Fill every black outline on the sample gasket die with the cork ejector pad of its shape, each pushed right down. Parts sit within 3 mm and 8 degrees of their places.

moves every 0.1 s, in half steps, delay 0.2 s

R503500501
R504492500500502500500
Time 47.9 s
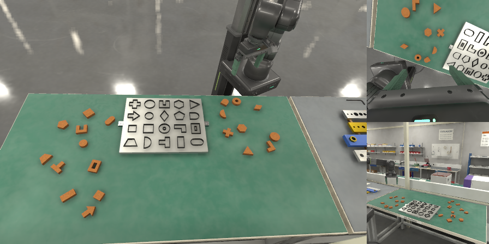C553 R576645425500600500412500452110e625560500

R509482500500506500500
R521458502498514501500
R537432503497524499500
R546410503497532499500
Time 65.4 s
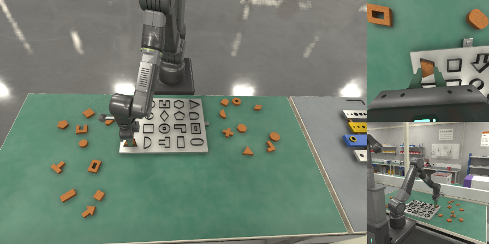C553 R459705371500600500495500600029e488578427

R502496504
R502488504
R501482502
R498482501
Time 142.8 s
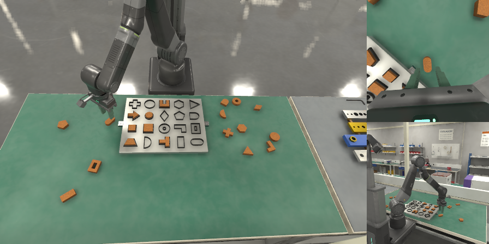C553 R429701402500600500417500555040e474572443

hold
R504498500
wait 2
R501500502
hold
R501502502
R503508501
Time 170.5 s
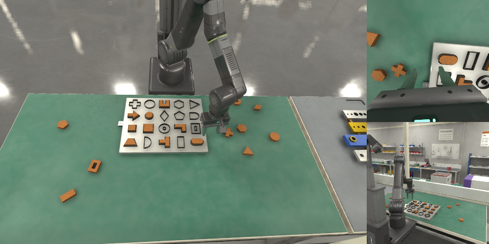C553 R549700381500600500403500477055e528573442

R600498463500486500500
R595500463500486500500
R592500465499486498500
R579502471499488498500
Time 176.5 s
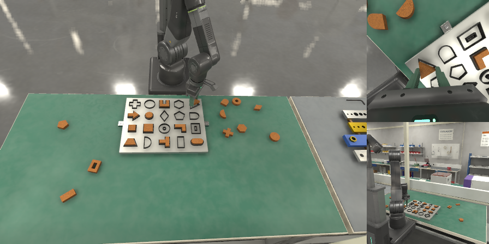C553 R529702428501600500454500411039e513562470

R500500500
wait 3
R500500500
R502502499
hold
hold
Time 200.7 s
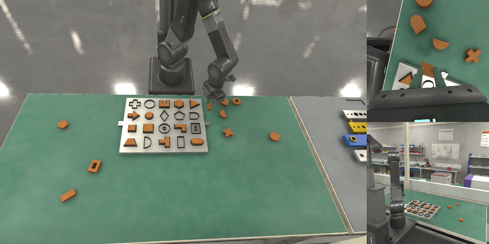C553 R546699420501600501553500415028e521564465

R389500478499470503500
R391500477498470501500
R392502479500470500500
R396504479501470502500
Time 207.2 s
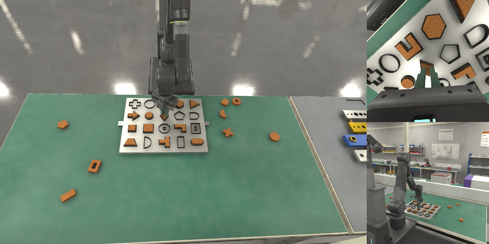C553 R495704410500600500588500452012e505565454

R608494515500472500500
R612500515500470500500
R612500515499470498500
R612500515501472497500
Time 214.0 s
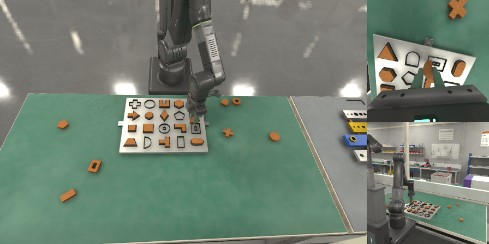C553 R527699398500600500531500405023e517567453

R463500482498538501500
R463498482499538503500
R461498483500538500500
R460500481500538500500
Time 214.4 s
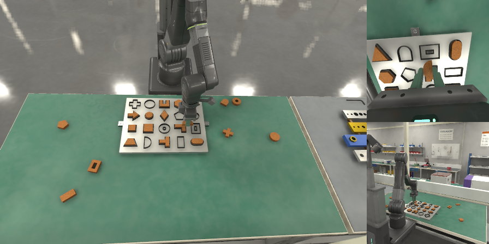C553 R519699394500600500503500400023e515567450

R463500482500538500500
R463498482501540502500
R463498482500540500500
R463500482498538501500
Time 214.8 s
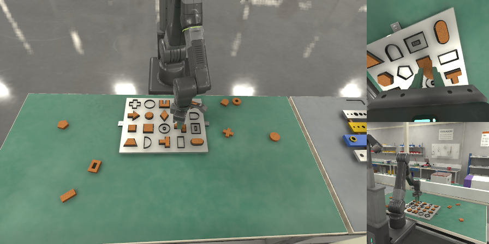C553 R511699390500600500474500403023e512568447

R463500482498538501500
R463498482500538500500
R461498483500538500500
R463500482500538500500
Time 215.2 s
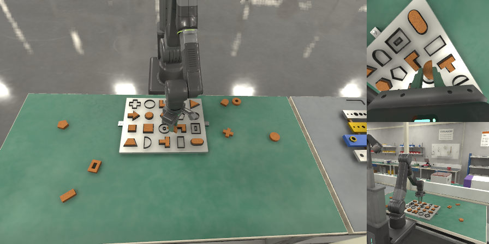C553 R503699386500600500447500415023e509569444

R463500482500538500500
R463498482501538502500
R463498482499538503500
R464500483498540501500
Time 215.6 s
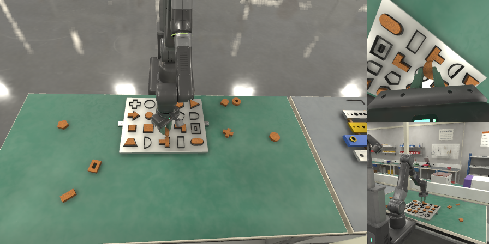C553 R496699382500600500428500431023e505570441

R463498482500540500500
R463498482500538500500
R463500482500538500500
R464500483498538501500
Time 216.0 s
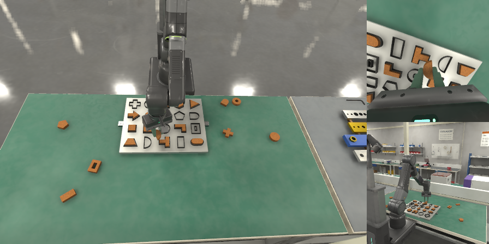C553 R487699377500600500409500458023e502571438

R464502483498536501500
R470506487500530500500
R477512488500524500500
R486510493500516500500
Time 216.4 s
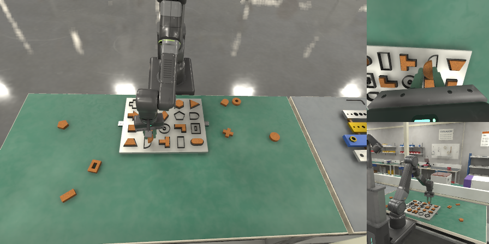C553 R479700373500600500401500484023e499573434

R493506499500508500500
hold
hold
R501498502
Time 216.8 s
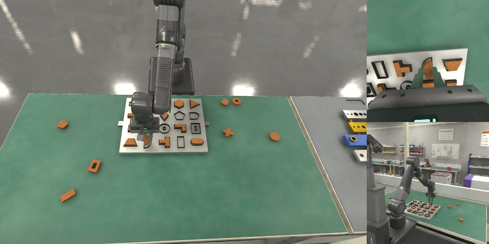C553 R477702372500600500400500495023e497575431

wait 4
R502498504
hold
hold
hold
R501502502500502500500
R503504503
R503510503
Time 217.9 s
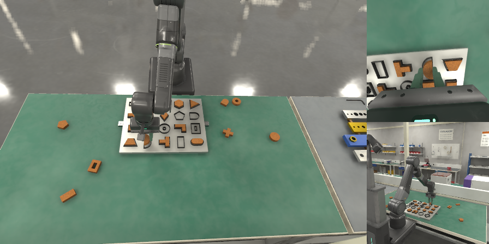C553 R477702372500600500400500494023e497575431

R502514504
R501516502
R501514502
R501510502
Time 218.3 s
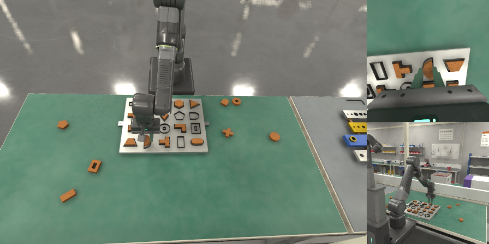C553 R477704372500600500400500495023e497576430

R501506502500500500510
R501506502500500500508
hold
hold
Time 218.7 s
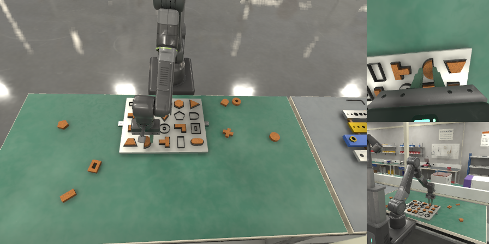C553 R477705372500600500400500495023e497576429

hold
hold
hold
R501486502
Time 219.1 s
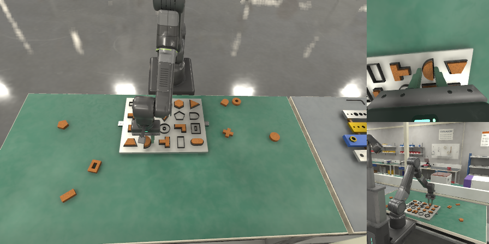C553 R477706372500600501400500495031e497577428

R499478503
R498478501
R498486501
R498494501
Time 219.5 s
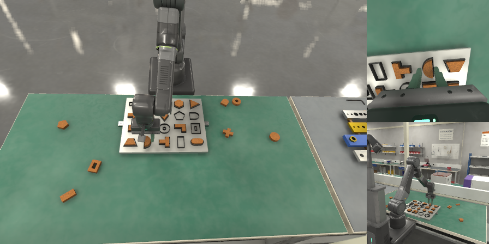C553 R477704372500600500400500495031e497576430

hold
R501500502500500500481
hold
R501498502
hold
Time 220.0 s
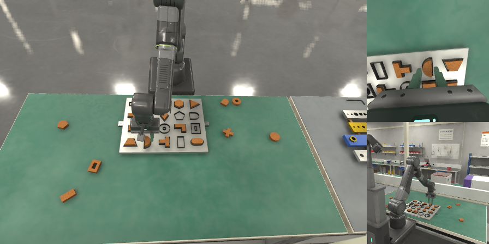C553 R477703372500600500400500495031e497575430

hold
hold
R499500503
R499508503
R501516502
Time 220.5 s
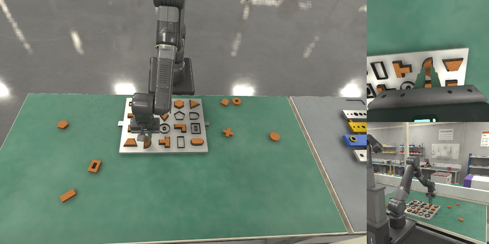C553 R477703372500600500400500495012e497575431

R501516502
R501516502
R501522502
R501528502
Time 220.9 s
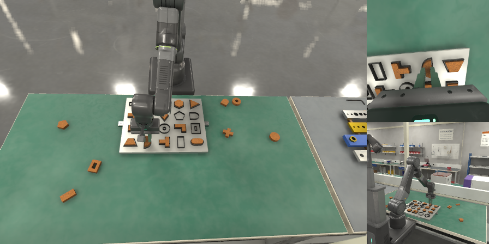C553 R477704372500600500400500495013e497576429

R501534502
R501538502
R501538502
hold
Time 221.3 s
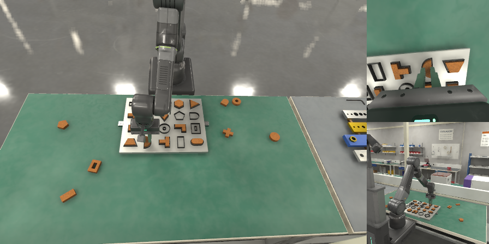C553 R477705372500600500400500495013e497576429

hold
R503520501
R501508502502502499526
R496490495500504500500
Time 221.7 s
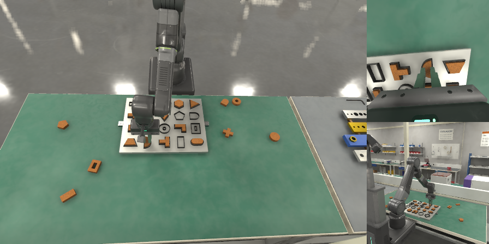C553 R477706372500600500400500495013e496577428

R483470486500508500500
R461466467498516501500
R440476450498524501500
R428490438498530501500
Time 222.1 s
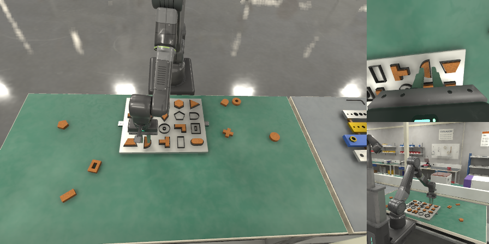C553 R475703370500600500400500498019e496576429

R421496433497532499500
R418500432496532500500
R418500432496532502500
R418498432496532502500
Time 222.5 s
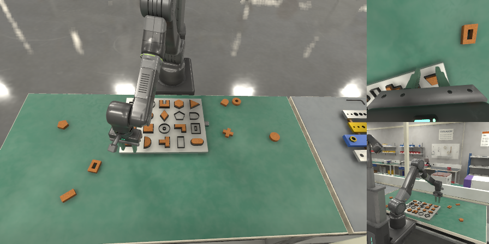C553 R458700356500600499402500522039e489581423

R418498432496534502500
R418500432496534502500
R420500431497532503500
R420498431499532503500
